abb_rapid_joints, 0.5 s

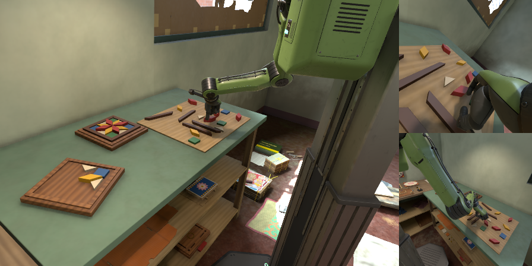R joints -17 38 94 -91 114, 274 -502 50, -1 -6 -100, -30 -95 6, 17, tips 17 24 107, 17 69 107, 6 43 74, -10 40 66. Torso joints 870. Base. Camera 317 654 572, 0 -88 -47, -100 -5 9
MoveAbsJ [-16.5,38.2,93.5,-91.3,114.0], vmax, fine, tool0;
g_MoveTo 16.9;
Set_thumb [17.0,24.2,106.7];
Set_index [17.0,69.1,107.5];
Set_middle [6.1,43.2,73.8];
Set_ring [-9.9,40.4,65.7];
Set_torso [870.0];
Set_base [0.0,0.0,0.0];

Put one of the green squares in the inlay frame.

MoveAbsJ [-16.3,38.2,93.5,-91.5,113.9], vmax, fine, tool0;
g_MoveTo 17.2;
Set_thumb [17.0,24.3,106.7];
Set_index [16.8,68.9,107.4];
Set_middle [6.1,43.2,73.4];
Set_ring [-9.8,40.4,65.8];
Set_base [0.0,0.0,-8.2];
